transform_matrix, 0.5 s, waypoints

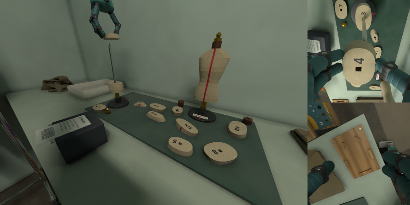R 364 -399 1091, 0 0 -100, -100 8 0, 72, tips 0 -46 146, 12 44 146, -12 44 146. L 339 601 1146, 1 -18 -98, 98 21 -3, 45, tips 0 32 145, 12 -29 146, -12 -31 146. Base. Head 52 24. Camera 165 72 1056, 57 72 -40, 78 -62 0
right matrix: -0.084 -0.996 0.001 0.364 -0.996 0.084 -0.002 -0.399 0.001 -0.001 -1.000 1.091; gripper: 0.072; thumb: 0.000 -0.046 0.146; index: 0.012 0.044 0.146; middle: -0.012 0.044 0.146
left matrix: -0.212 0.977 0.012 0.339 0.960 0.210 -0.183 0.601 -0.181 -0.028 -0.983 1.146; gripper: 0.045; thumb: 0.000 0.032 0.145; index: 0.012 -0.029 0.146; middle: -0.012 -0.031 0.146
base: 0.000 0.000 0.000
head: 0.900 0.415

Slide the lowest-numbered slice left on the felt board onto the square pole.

right matrix: -0.084 -0.996 0.001 0.363 -0.996 0.084 -0.002 -0.399 0.002 -0.001 -1.000 1.091; gripper: 0.073
left matrix: -0.273 0.962 0.026 0.337 0.946 0.273 -0.177 0.636 -0.177 -0.024 -0.984 1.142; gripper: 0.030; thumb: 0.000 0.017 0.141; index: 0.012 -0.017 0.144; middle: -0.012 -0.019 0.144
